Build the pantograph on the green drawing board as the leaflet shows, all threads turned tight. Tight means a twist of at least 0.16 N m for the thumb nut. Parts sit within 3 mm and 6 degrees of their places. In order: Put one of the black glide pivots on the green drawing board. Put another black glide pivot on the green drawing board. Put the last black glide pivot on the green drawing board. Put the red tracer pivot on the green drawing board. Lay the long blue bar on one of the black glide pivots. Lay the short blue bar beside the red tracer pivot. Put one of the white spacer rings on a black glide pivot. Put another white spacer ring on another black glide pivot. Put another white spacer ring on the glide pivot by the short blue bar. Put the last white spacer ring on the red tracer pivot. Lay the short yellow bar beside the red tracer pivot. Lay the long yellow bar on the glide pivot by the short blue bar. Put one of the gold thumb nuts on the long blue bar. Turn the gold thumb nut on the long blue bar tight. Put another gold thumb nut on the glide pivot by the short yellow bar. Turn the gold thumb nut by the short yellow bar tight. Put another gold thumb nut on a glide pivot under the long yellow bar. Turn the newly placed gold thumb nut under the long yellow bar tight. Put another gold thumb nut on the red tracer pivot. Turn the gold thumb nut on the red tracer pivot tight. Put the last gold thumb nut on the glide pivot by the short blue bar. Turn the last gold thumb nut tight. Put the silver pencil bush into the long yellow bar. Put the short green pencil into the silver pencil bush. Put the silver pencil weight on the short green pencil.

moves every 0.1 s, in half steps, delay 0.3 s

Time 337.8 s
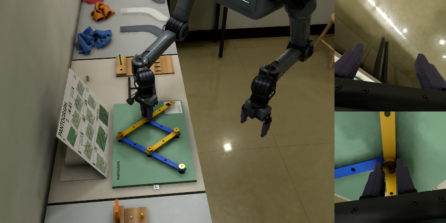C543 R477791559500600500427500569023e512720634 L588766514500600500565500424094e643717586

R502502498498608500500
R502502498498610500500
R502502498498610498500
R500502498500608498500
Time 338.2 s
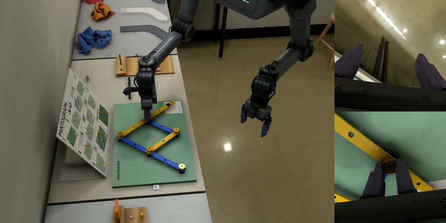C543 R477791559500600501502499600023e519722635 L588766514500600500565500424094e643717586

R500502498500608500500
R500502498500608500500
R498502498498608500500
R498502498498608500500e516498482
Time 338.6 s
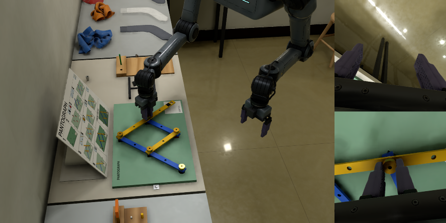C543 R477791558500600501576499565023e523723635 L588766514500600500565500424094e643717586

R498502498500608500500
R498502498500608500500
R498502500500608502500
R498502500500608502500
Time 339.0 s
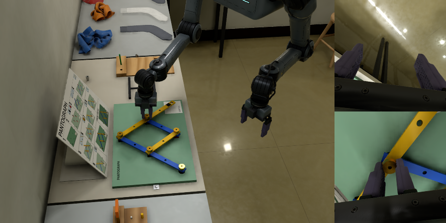C543 R477792558500600500599499487023e526722632 L588766514500600500565500424094e643717586

R498502502500608500500
R498502502500608500500e509492475
R498502502500608500500e505496489
R498502502500608500500e502500500
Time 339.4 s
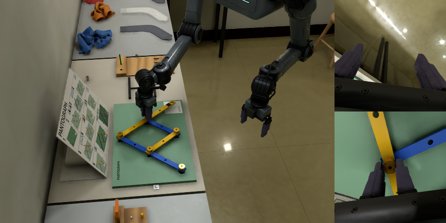C543 R477792558500600500557500418023e528721627 L588766514500600500565500424094e643717586

R500502502500608502500e502502502
R500502502500608502500e502502504
R500502502500608500500e502500500
R500502502500606500500e504500498
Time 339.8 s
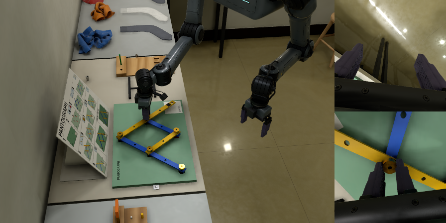C543 R476792559500600500477500403023e529720624 L588766514500600500565500424094e643717586

R502502502500606500500e502500500
R502502502500606500500e502500502
R502502500500608500500e500500502
R502502500500608500500e500502502
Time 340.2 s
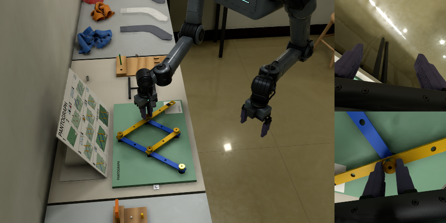C543 R477792559500600500412500452023e529720624 L588766514500600500565500424094e643717586

R502502500500608500500e500502502
R502502500500608500500e500500502
R502502498500606500500e500498500
R502502498500600500500e500500500
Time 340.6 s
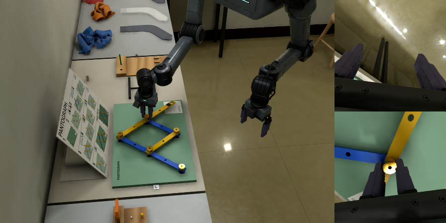C543 R477792559500600500405500533023e529721624 L588766514500600500565500424094e643717586

R500502498500562500500
R500502500500520500500
hold
hold
